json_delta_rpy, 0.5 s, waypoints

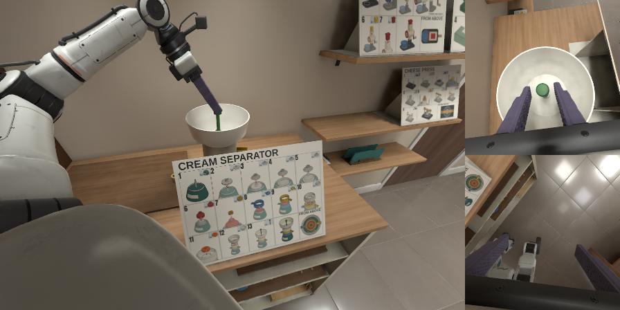R 397 -188 294, -1 0 -100, 0 -100 0, 128. L 476 459 327, 43 -23 -87, -50 -86 -2, 44. Base. Head 43 38. Camera 133 60 537, 57 54 -61, 69 -73 0

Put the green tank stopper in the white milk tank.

{"right": {"position": {"x": -0.1, "y": -0.2, "z": 0.0}}, "left": {"position": {"x": -36.4, "y": -18.7, "z": 62.2}, "rotation": {"roll": 0.0, "pitch": 0.1, "yaw": 0.0}}, "head": {"pan": -0.1, "tilt": 0.0}}
